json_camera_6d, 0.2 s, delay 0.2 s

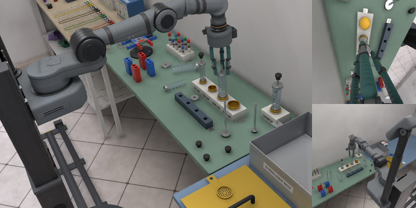R 287 -148 1573, 17 78 61, -23 63 -74, 44. Base. Camera 1069, -13 -79 -60
{"arm": {"position": [0.287, -0.148, 1.573], "rotation": [0.957, 0.012, -0.288, -0.231, 0.632, -0.740], "gripper": 0.044}, "base": [0.000, 0.000, 0.000]}

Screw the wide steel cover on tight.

{"arm": {"position": [0.293, -0.134, 1.586], "rotation": [0.417, 0.503, -0.757, -0.891, 0.389, -0.232], "gripper": 0.035}, "base": [0.000, 0.000, 0.000]}
